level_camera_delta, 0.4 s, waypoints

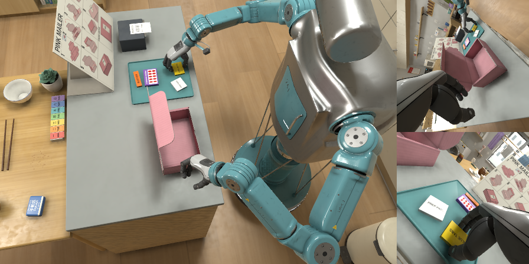R -56 1068 854, 0 100 0, -95 -1 -31, 41, tips 15 13 124, 21 69 125, 4 69 125. L 14 903 292, -35 91 -24, 57 0 -82, 30, tips 16 -24 125, 21 -69 126, 4 -70 125. Base. Camera 1907, 3 89 45, 100 -4 0

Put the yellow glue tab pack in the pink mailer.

R500472497500500500486t501513499i500493498m500496499 L500500501500500499501t500499500i500499500m499500500 B500500500
